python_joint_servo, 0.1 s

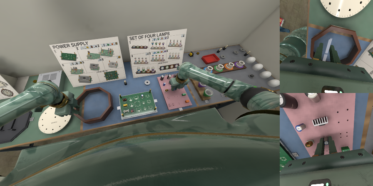R joints 27 52 -48 97 80 -93 62, 386 -336 20, 0 0 -100, 0 -100 0, 14. L joints 40 66 -63 122 90 -98 -6, 328 305 111, -1 1 -100, 100 1 -1, 23. Torso joints 423. Base. Camera 101 -13 628, 44 -9 -89, -21 -98 0
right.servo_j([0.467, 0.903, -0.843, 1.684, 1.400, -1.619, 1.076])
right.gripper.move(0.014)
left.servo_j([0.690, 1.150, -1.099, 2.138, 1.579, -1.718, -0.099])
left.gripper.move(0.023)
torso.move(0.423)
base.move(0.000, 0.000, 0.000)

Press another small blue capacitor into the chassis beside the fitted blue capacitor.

right.servo_j([0.466, 0.903, -0.843, 1.682, 1.397, -1.616, 1.072])
right.gripper.move(0.007)
left.servo_j([0.690, 1.149, -1.099, 2.137, 1.579, -1.718, -0.099])
